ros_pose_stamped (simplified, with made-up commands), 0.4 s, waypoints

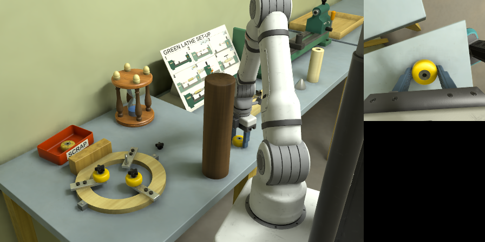R 293 -347 15, 0 0 -100, -90 43 0, 55. Base. Camera -84 821 837, 40 -75 -52, -88 -47 0
pose: {position: {x: 0.2928, y: -0.3470, z: 0.0148}, orientation: {x: 0.535, y: -0.845, z: 0.002, w: 0.001}}
gripper: {position: 0.0550}
base: {forward: 0.0000, left: 0.0000, turn_left: 0.000}

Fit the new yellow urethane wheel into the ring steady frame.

pose: {position: {x: 0.2928, y: -0.3469, z: 0.0218}, orientation: {x: 0.535, y: -0.845, z: 0.002, w: 0.001}}
gripper: {position: 0.0415}
base: {forward: -0.0002, left: 0.0000, turn_left: 0.000}
